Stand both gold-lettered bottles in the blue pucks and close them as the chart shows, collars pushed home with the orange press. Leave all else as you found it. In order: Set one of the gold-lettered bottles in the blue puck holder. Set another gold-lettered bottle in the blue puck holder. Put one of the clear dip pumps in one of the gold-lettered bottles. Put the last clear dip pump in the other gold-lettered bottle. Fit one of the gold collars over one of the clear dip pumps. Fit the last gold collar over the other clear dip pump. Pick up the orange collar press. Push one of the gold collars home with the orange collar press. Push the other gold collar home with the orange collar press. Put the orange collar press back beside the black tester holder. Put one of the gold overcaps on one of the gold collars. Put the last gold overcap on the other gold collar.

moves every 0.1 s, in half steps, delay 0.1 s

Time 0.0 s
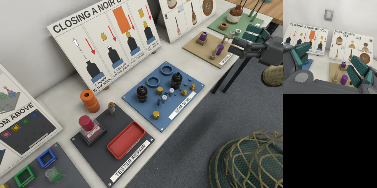C557 R582587365428507569570510571112e679668387

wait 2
R498498497
R494498494502498499500
R488496493502496499500e498490511
R484494489503494501500e495486515
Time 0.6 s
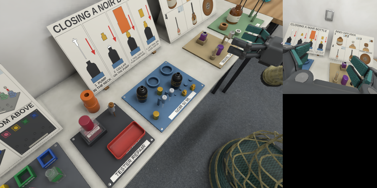C557 R581586364427507568569509572112e678667388

R481494486503492501500e494484516
R478494481503490498500e490480518
R474492478503488498500e490474521
R470492476504486500500e489472524
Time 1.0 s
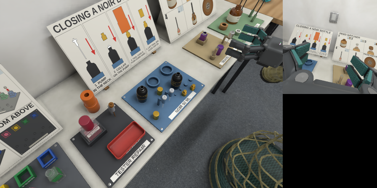C557 R577585360424506564565507576112e677664391

R468492473504486500500e488468526
R466492469505484497500e485462529
R462492467507482496500e486458530
R460496464505482497500e484456531
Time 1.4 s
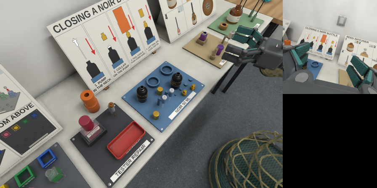C557 R569583354417505556556504583112e674657396

R461496461505482497500e484450534
R460498459506480494500e484446534
R460502459505478492500e484442534
R461504458505478492500e485438536
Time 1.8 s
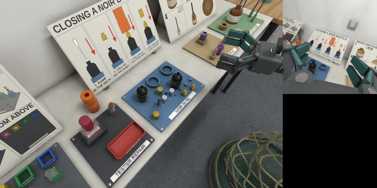C557 R561583346411506545545498589112e670646403

R461506458506478491500e484434534
R461510458505480490500e484430534
R462514460504480488500e483426532
R465516461504480488500e484422531
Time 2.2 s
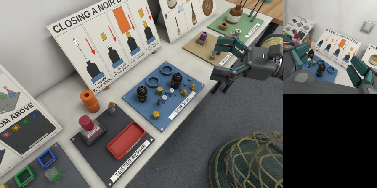C557 R552585337406510532531492595112e666632410

R467518464503480486500e486420530
R469520470502482485500e487416527
R471524473502484485500e488412526
R473524477502484485500e491412523
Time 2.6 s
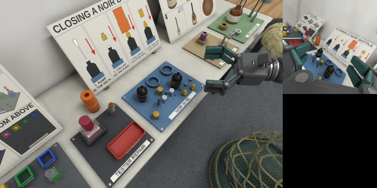C557 R544590330404520519516487598112e661611417

R475524480499486484500e491410520
R479526485498488482500e491406515
R480526491500490481500e495410515
R483526496500492481500e494408509
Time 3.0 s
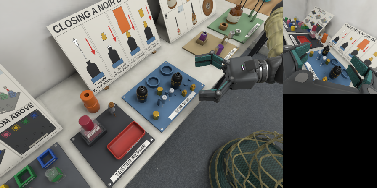C557 R539595326406531510506486599112e659592420

R484522501498494482500e494404506
R484520505496496483500e496408505
R487518509496496483500e501410502
R489516512496498483500e502414499
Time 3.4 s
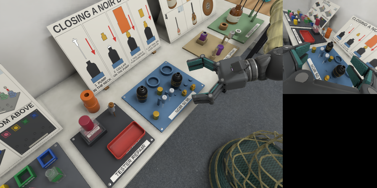C557 R536600327410542507501487599112e658572421

R490514518496500483500e501416494
R491510520495502484500e501416490
R493508519496504486500e504420491
R492502521496504486500e503422486
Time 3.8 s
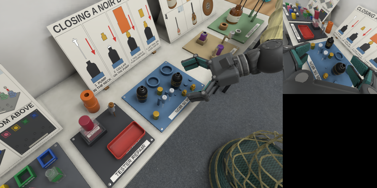C557 R534602332415552507502490600112e659555419

R493500523496506486500e506422487
R495498525495506489500e505432485
R493498523495506492500e507434486
R495494522495506492500e505438482
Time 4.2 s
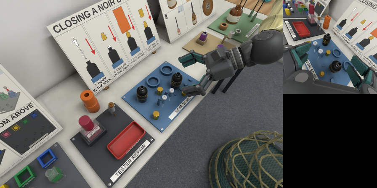C557 R532602337420559508506494600112e660540416

R495492522496506493500e505444482
R497492521496508493500e505448482
R497492521497508495500e505452482
R496490519497506495500e506456484
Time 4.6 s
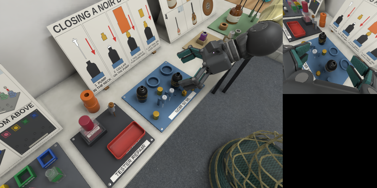C557 R532601341423563510510497599112e661531413

R496490517497506495500e505462485
R498490515498506497500e506466487
R498492511496504498500e505472490
R499492510e506476491
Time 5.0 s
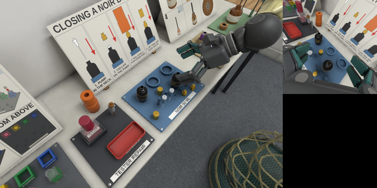C557 R531599345425565512515499599112e662522410

R498494508499502498500e505480492
R499496506499504498500e500488493
R499496503e500494496
Re502496499
